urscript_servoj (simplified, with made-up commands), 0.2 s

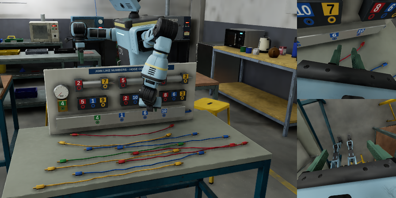R joints 97 35 -79 120 -85 100 -94, 346 -120 327, 0 0 -100, 0 -100 0, 110. L joints -1 112 -64 112 -29 57 18, 46 450 144, -36 -67 -64, -88 47 1, 28. Torso joints 517. Base. Camera 574 1836 671, -33 -90 -30, -94 34 1
right: servoj([1.6883, 0.6125, -1.3730, 2.1028, -1.4814, 1.7403, -1.6457])
right: rq_move(0)
left: servoj([-0.0146, 1.9467, -1.1140, 1.9465, -0.5103, 0.9953, 0.3215])
left: rq_move(190)
set_torso([0.517])
set_base([0.000, 0.000, 0.0000])

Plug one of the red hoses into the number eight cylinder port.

left: servoj([-0.0796, 1.9160, -1.1074, 2.0000, -0.6690, 0.9279, 0.3075])
